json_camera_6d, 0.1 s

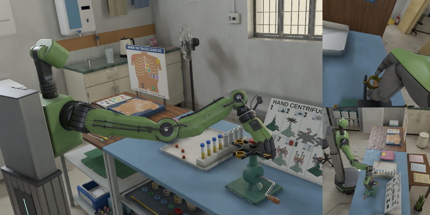R 392 166 1207, 35 86 37, 23 31 -92, 23, tips 15 21 124, 15 73 125, 7 44 74, -10 41 65. Base. Camera 791, -10 -94 -33
{"arm": {"position": [0.392, 0.166, 1.207], "rotation": [0.907, -0.410, 0.095, 0.235, 0.306, -0.923], "gripper": 0.023, "thumb": [0.015, 0.021, 0.124], "index": [0.015, 0.073, 0.125], "middle": [0.007, 0.044, 0.074], "ring": [-0.010, 0.041, 0.065]}, "base": [0.000, 0.000, 0.000]}

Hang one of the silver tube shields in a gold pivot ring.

{"arm": {"position": [0.390, 0.149, 1.202], "rotation": [0.897, -0.422, 0.134, 0.277, 0.299, -0.913], "gripper": 0.022, "thumb": [0.015, 0.021, 0.124], "index": [0.015, 0.073, 0.125], "middle": [0.007, 0.044, 0.075], "ring": [-0.010, 0.041, 0.066]}, "base": [0.000, 0.000, 0.000]}
